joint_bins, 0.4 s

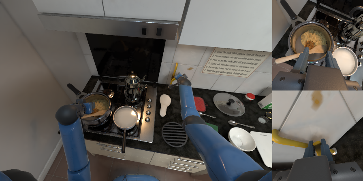R joints 10 39 47 0 -26 41, 835 -350 226, 86 -15 -49, -45 -69 -57, 20. L joints 8 -3 144 2 -100 -2, 474 262 348, 66 6 -75, 9 -100 0, 46. Torso joints 839. Base. Head 0 50. Camera 109 -2 911, 64 0 -77, 0 -100 0

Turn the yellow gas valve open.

123 127 134 119 122 79 0 128 128 128 128 128 128 125 128 128 128 128 128 128
